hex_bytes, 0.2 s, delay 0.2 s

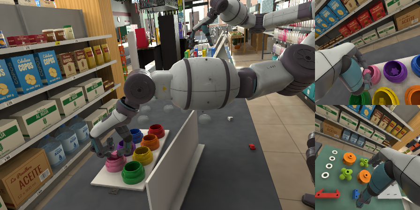R 266 130 1364, 0 100 0, -81 0 59, 119, tips 21 -14 152, 30 130 154, 6 130 155. L -181 358 534, 0 100 0, 100 0 7, 8, tips 24 -36 133, 27 -74 136, 9 -56 79. Base. Camera 402, -4 35 94, 99 12 0

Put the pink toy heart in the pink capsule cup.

8008008008008008000008008008008008008008008008008018017A5800800800DF47FD85080F7F27AC804800800800800800800
